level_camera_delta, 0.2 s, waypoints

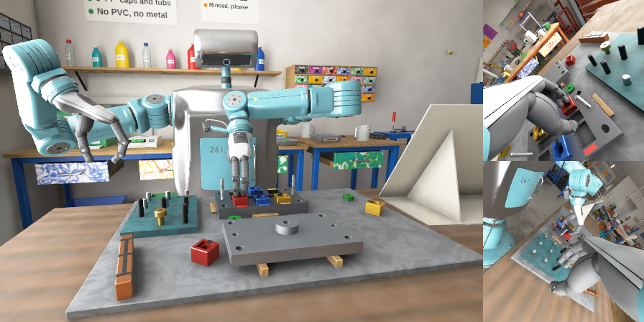R -303 100 559, 0 100 0, 100 0 9, 41, tips 15 19 124, 24 75 125, 6 75 125. L -9 188 611, 0 100 -1, -17 1 99, 40, tips 15 -19 124, 24 -74 125, 6 -73 123. Base. Camera 1136, 0 19 98, 100 0 0

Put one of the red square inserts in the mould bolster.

R500501499t500499500i500500500m500500500 L500519502502500500502t500501500i500500500m500498502 B500500500
